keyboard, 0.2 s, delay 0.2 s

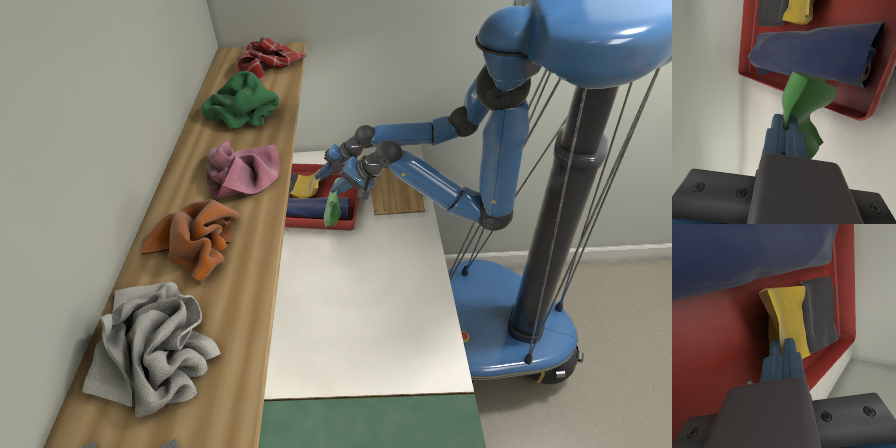R -140 1039 1378, -75 66 -1, -66 -74 11, 3. L -71 916 1146, -68 69 26, 68 72 -11, 4. Base. Camera 1855, -5 68 73, 100 8 0

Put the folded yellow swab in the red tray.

R> d5 f7 s1 l1 x1 L> x1
